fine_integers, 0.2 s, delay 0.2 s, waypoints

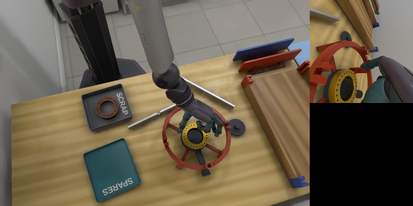R 696 7 99, 42 -32 -85, 64 77 2, 96, tips 15 -13 123, 24 104 125, 6 106 125, -10 40 65, -21 39 59. Camera 783 -243 807, -33 25 -91, 61 79 0
69597,678,9949,8982,24425,-2266,9600,1549,-1267,12283,2372,10378,12498,609,10647,12548,-995,4008,6469,-2135,3889,5870

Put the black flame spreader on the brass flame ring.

69707,730,10891,8846,23974,-2489,9600,1496,-1207,12312,2391,10481,12479,601,10668,12538,-996,4010,6598,-2120,3888,5991
